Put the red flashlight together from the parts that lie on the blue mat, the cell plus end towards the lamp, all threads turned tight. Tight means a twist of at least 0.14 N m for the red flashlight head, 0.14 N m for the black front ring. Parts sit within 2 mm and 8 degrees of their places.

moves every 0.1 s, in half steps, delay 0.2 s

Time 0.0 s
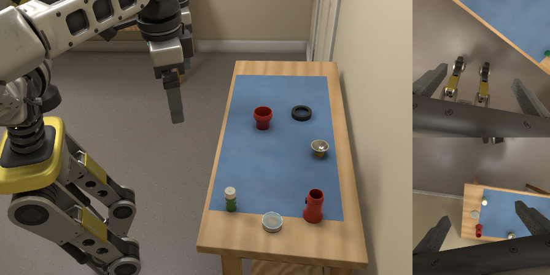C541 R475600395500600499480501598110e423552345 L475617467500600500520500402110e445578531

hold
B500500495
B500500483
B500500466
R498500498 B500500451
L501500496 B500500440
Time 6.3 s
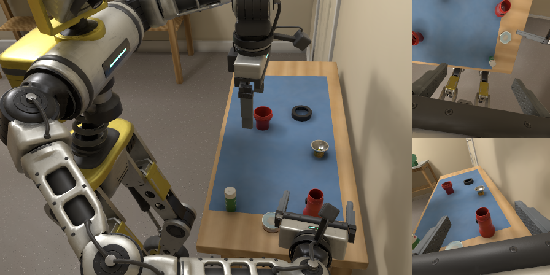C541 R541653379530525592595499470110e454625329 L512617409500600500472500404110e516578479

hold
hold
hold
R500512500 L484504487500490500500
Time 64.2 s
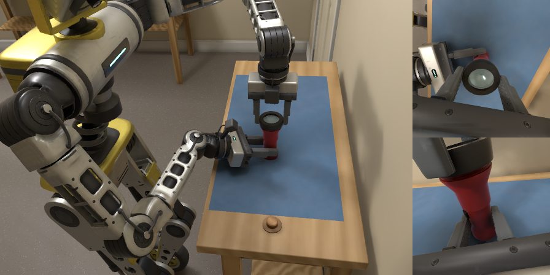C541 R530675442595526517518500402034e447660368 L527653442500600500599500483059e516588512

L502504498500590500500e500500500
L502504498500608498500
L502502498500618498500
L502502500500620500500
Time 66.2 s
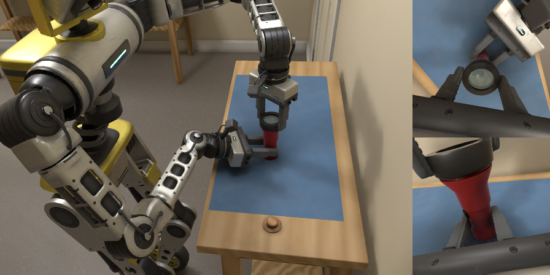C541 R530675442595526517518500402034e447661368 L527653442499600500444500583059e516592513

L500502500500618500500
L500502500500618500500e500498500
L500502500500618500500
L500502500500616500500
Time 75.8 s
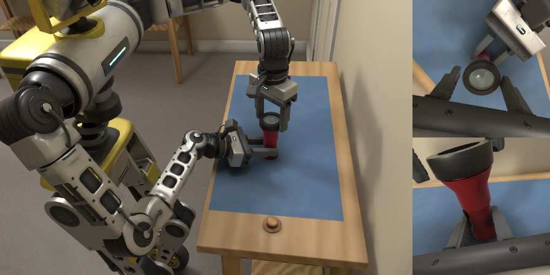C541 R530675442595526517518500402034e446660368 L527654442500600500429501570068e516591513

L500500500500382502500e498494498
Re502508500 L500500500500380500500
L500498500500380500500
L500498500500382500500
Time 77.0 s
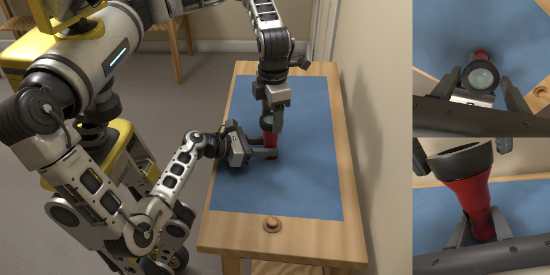C541 R530675442595526517518500402034e446660368 L527654441500600500531500405068e516589512

L500500500500386500500
L500498500500406500500
L500498500498432500460
L500502500500464500460
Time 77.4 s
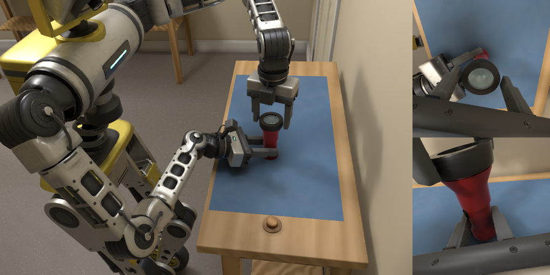C541 R530675442595526517518500402034e447661368 L527654442500600500595500468068e516588512

L500502500500488500460
L500502500500498500490
L500502500500506500490
L500502500500530500490
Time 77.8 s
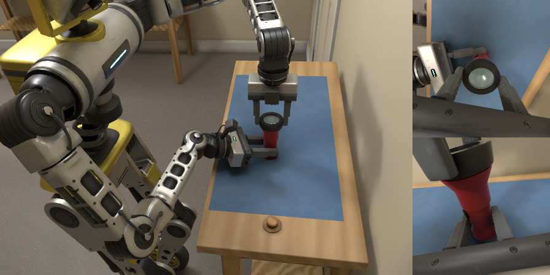C541 R530675442595526517518500402034e447661368 L527654442500600500599500484058e516588512

L500502500500560500500
L500502500500590500500e500498500
L502502500500610500500
L502502500500618500500
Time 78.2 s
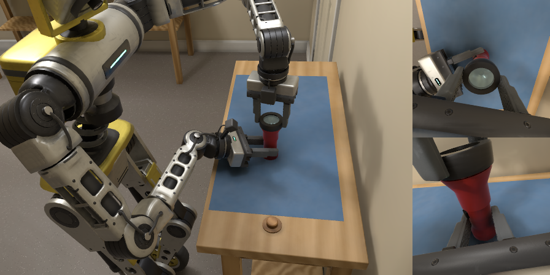C541 R530675442595526517518500402034e447661368 L527654442500600500584500446058e516588512

L502502500500618500500
L502502500500618500500e500500500
L502502500500618498500
L502502500500618498500
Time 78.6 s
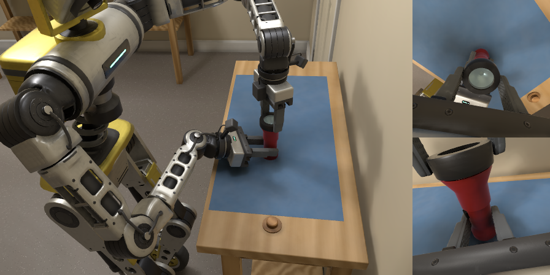C541 R530675442595526517518500402034e447661368 L527654442499600500511500401058e516589512

L502502500500618500500
L502502498500618500500e500498498
L500502498500618498500
L500502498500620498500
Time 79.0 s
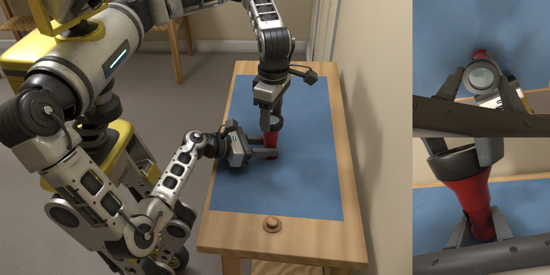C541 R530675442595526517518500402034e447661368 L527654442499600500430499428058e516590513

L502502500500620500500
L502502500500618500500e500498500
L500502498498618498500
L500502498498618498500
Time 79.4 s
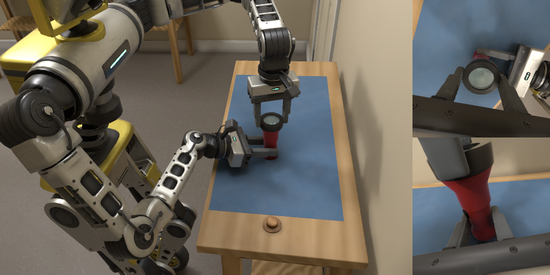C541 R530675442595526517518500402034e447661368 L527654442499600500400499509058e516591513

L500502498500618498500
L500502498500618500500e500498500
L500502498498618500500
L500502498498620500500
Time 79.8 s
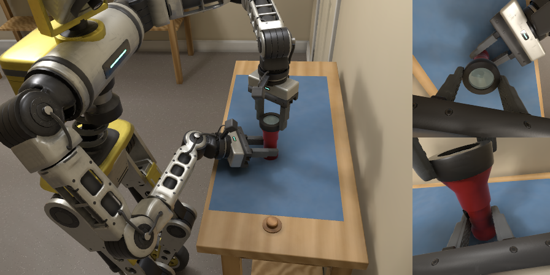C541 R530675442595525517518500402034e447661368 L527654442500600500435500576058e516592513

L500502498498620500500e500500502
L500502500498618500500
L500502500498618500500
L500502500498618500500
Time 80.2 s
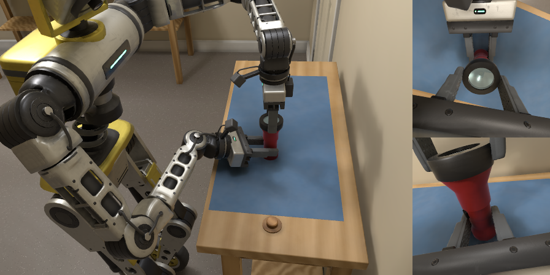C541 R530675442595526517518500402034e447661368 L527654442500600500519500598058e516591512

L500502500498614500500e500500502
L500502500498594500500
L500504500500568500500
L500502500500536500500
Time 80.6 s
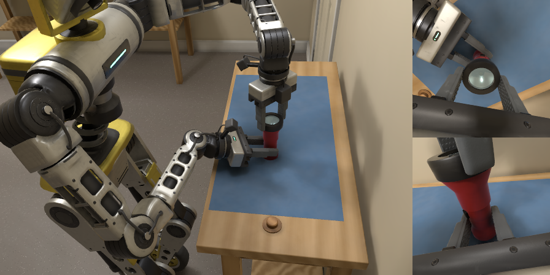C541 R530675442595526517518500402034e447661368 L527654442500600500586500551058e516592513

L500502500500512500500
hold
hold
L500502500500500500511
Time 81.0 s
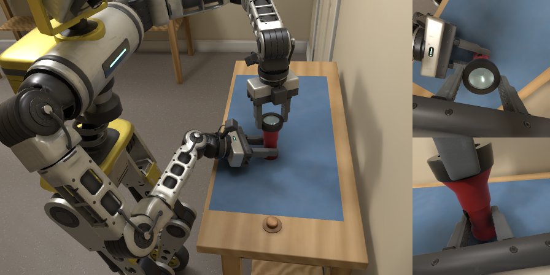C541 R530675442595526517518500402034e447661368 L527654441500600500596500529058e516592513

hold
hold
hold
L500500500500484500500
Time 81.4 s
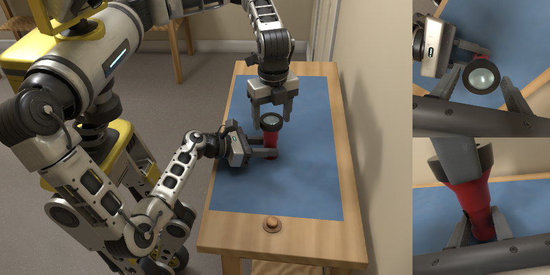C541 R530675442595526517518500402034e447661368 L527654441500600500596500529069e516592512

L500500500500458500500
L500500500500432500500
L500500500500408500500e500496502
L500500500500396500500
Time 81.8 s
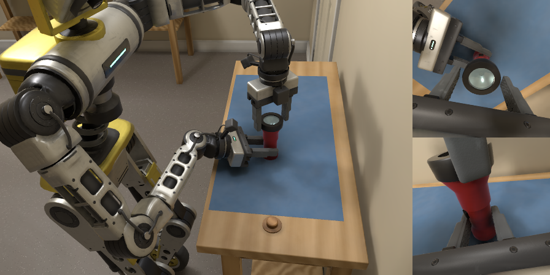C541 R530675442595526517518500402034e447661368 L527654441500600500584500555069e516593512

L500498500500392500500
L500500500500392500500e500496502
L500500500500392500500
L500500500500392500500
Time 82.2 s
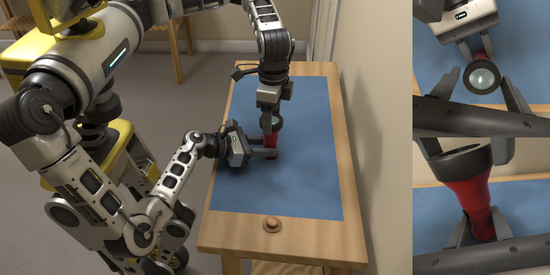C541 R530675442595526517518500402034e447660368 L527654441500600500529500596069e516592512

L500500500500392500500e500498500
L500500500500404500500
L500500500500426500500
L500500500500452500460
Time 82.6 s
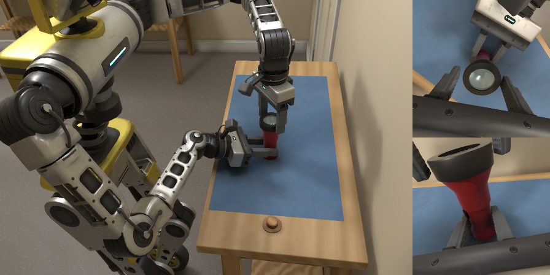C541 R530675442595526517518500402034e446660368 L527654441500600500445500583069e516592513

L500500500500480500460
L500500500500496500460
L500500500500500500490
L500500500500514500490e500494500
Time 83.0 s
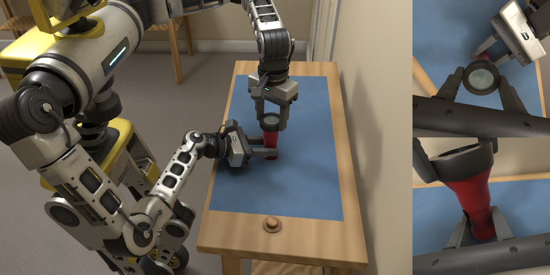C541 R530675442595526517518500402034e446660368 L527654442500600500428500570058e516592513

Re502506500 L500500500500540500490
L500500500500570500500e500500500
L502500500500592500500
L502500500500604500500
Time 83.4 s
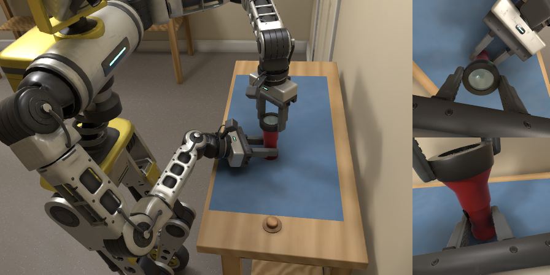C541 R530675442595526517518500402034e446660368 L527654442500600500444500583058e516592513

L500500500500608498500e500500500
L500500500500610498500
L500500500500610500500
L500502500500596500500e500500498
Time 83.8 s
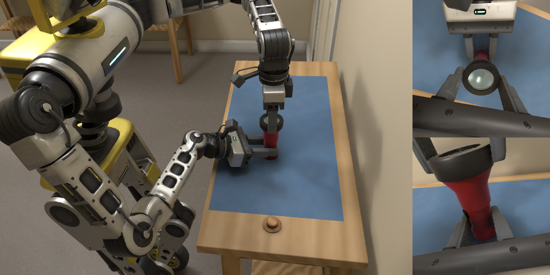C541 R530675442595526517518500402034e446660368 L527654442500600500518500598058e516592513

L500502500500574500500
L500500500500550500500
L500500500500524500500
hold
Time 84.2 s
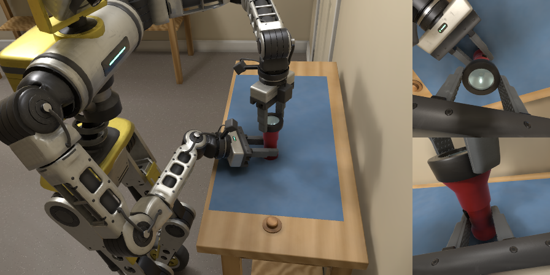C541 R530675442595526516517500401035e446660368 L527654442500600500573500569058e516592513

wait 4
L498500500
hold
hold
L498500500500520500500
L498500500500538500500
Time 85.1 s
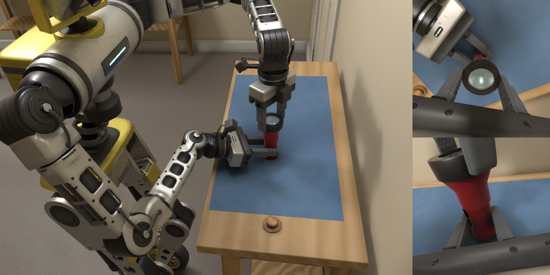C541 R529675442595526517517500401034e446660368 L527654442500600500576500565058e516592513

L500500500500542500500
L500500500500536500500
L500500500500524500500
hold
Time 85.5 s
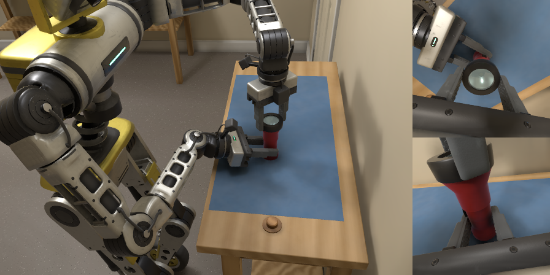C541 R530675442595526516516500401034e446660368 L527654442500600500589500545058e516593513

hold
R500500502500498500528 L500500500500502500517
hold
hold
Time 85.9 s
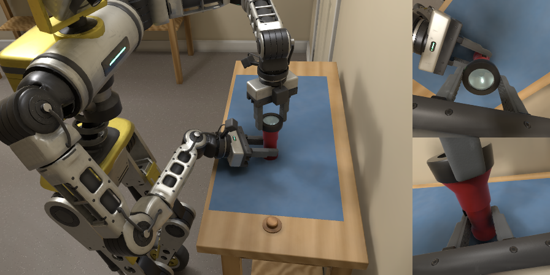C541 R530675442595526516516500401034e446660369 L527654442500600500592500540058e516593513

hold
R498498500 L500498500
R486490497 L500480500
R469480494 L500458502
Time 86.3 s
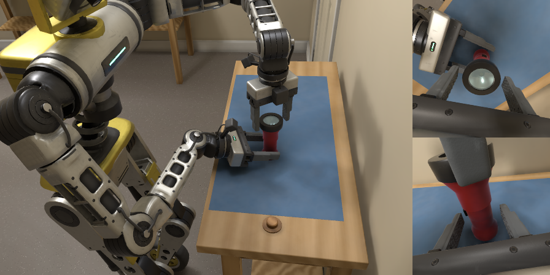C541 R530675442595526516517500401062e446660368 L527654442500600500592500539075e516593513

R449468491 L497436514e491462515
R435460488 L495424530
R435458488 L493426539
R445462490 L492438541
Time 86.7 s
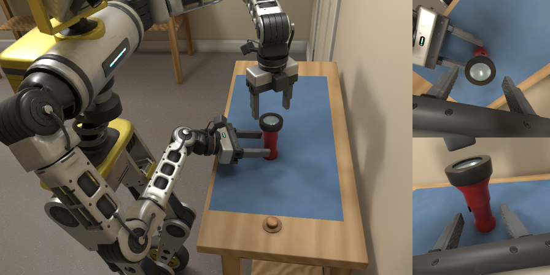C541 R519668441595526517517500402062e442662364 L526642445500600500592500539075e514586516

R459474492 L494456535
R470482495 L495470526
R484490497 L497486514
hold
